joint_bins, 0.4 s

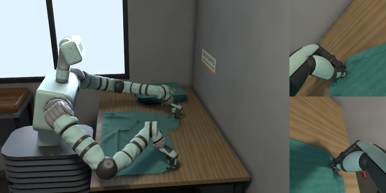R joints 50 46 -34 103 63 -120 117, 582 -257 14, 0 0 -100, 82 -57 0, 0, tips 11 43 103, 18 38 104, 3 37 105. L joints 68 43 -44 68 64 -73 56, 708 230 18, 0 0 -100, -100 0 0, 0, tips 12 -32 105, 18 -41 105, 3 -40 106. Torso joints 167. Base. Camera 352 -1413 856, 9 92 -38, 100 -10 0

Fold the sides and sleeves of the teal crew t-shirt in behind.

130 129 132 134 138 116 134 0 128 128 128 128 128 128 128 128 128 132 134 132 140 137 112 135 0 128 128 128 128 128 128 128 128 128 128 128 128 128
